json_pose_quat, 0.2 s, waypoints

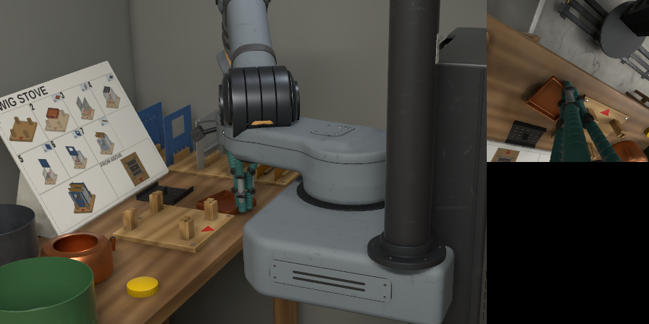R 421 -397 10, 0 1 -100, -96 29 0, 7. Base. Camera -264 1017 638, 41 -85 -32, -91 -42 -3
{"arm": {"position": [0.421, -0.397, 0.010], "rotation": [0.002, -0.598, 0.802, 0.003], "gripper": 0.007}, "base": [0.000, 0.000, 0.000]}

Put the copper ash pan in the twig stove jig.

{"arm": {"position": [0.422, -0.396, 0.028], "rotation": [0.002, -0.605, 0.797, 0.003], "gripper": 0.000}}
